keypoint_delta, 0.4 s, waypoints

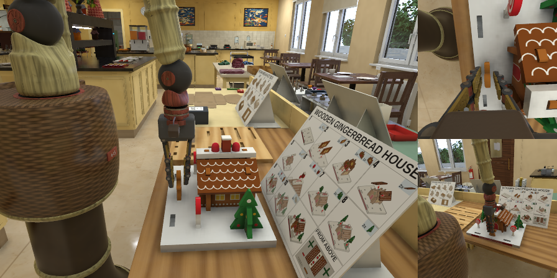R -81 366 663, 0 100 0, 100 0 7, 27. Base. Camera 445, 0 35 94, 100 -1 0

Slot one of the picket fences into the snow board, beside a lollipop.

R500413513 B500500500
